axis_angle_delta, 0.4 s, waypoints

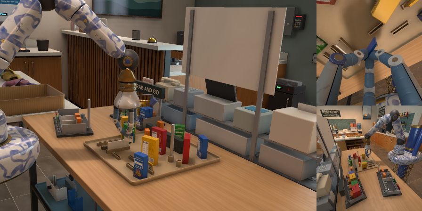R 496 -113 104, 1 -1 -100, -93 -36 0, 0, tips 0 -10 146, 5 4 146, -5 4 145. Base. Camera -60 -1055 491, 57 78 -25, 81 -58 5

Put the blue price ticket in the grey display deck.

position: -1.6 4.8 2.3; rotation: 0.00 0.02 1.00 44.0; gripper: 2.9; thumb: 0.0 2.4 -1.6; index: -2.8 -1.7 -2.7; middle: 2.8 -1.7 -2.5
base: 0.0 0.0 0.0
